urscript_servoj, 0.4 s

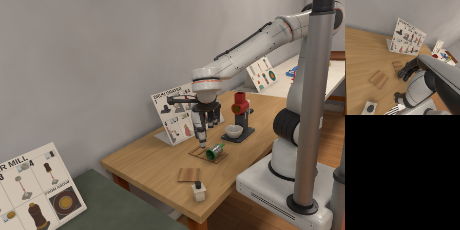R joints -71 -16 129 -65 99 87, 286 247 1036, -1 0 -100, 79 -61 0, 50, tips 21 31 177, 34 102 178, 9 102 178, -14 57 94, -30 55 85. Torso joints 478. Base. Camera -344 793 1480, 77 -52 -37, -59 -80 -11
servoj([-1.2329, -0.2871, 2.2522, -1.1413, 1.7355, 1.5202])
rq_move(161)
set_thumb([0.021, 0.031, 0.177])
set_index([0.034, 0.102, 0.178])
set_middle([0.009, 0.102, 0.178])
set_ring([-0.014, 0.057, 0.094])
set_little([-0.030, 0.055, 0.085])
set_torso([0.478])
set_base([0.000, 0.000, 0.0000])

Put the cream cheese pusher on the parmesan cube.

servoj([-1.4092, -0.1415, 2.2621, -1.0922, 1.5481, 1.6865])
rq_move(162)
set_thumb([0.022, 0.031, 0.177])
set_little([-0.030, 0.056, 0.085])
